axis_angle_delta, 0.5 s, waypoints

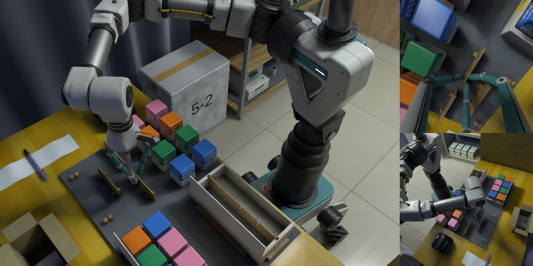R 580 -122 50, 0 0 -100, 99 16 0, 14, tips 0 -14 199, 12 7 199, -12 7 199. Base. Camera 708 423 822, -35 -56 -75, -84 54 -1

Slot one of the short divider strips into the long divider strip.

position: 0.1 0.0 -0.3; rotation: 0.55 -0.83 0.05 0.1; gripper: 0.8; thumb: 0.0 0.4 0.0; index: -0.3 -0.2 0.0; middle: 0.4 -0.2 0.0
base: 0.0 0.0 0.0
